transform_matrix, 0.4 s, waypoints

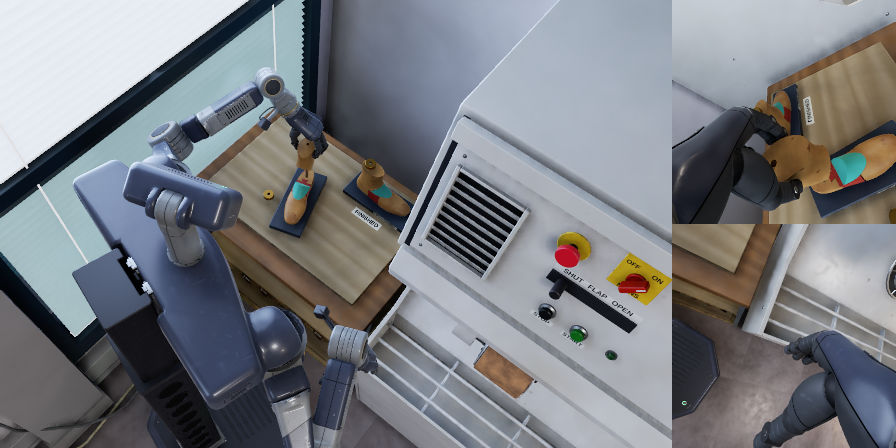R 223 -270 238, -42 0 -91, 91 0 -42, 96, tips 15 -12 123, 21 106 124, 4 106 125, -13 107 122, -28 104 102. L 522 301 223, 0 0 -100, -55 83 0, 40, tips 15 -20 124, 24 -74 125, 7 -74 125, -10 -43 56, -22 -42 51. Base. Camera -112 -570 1666, 33 38 -86, 81 -59 6
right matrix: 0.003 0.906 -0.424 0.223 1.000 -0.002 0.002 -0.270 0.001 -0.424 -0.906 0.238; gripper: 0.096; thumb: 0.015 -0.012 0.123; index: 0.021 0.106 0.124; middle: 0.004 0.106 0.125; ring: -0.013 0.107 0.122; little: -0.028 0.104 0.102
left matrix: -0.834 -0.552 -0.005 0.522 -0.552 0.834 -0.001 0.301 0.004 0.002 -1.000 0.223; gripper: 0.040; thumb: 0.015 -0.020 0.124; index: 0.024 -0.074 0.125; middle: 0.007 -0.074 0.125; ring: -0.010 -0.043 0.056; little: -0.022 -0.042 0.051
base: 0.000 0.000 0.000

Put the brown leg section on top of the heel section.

left matrix: -0.834 -0.552 -0.004 0.522 -0.552 0.834 0.013 0.300 -0.003 0.013 -1.000 0.187; gripper: 0.025; thumb: 0.017 -0.041 0.119; index: 0.022 -0.063 0.123; middle: 0.007 -0.065 0.123
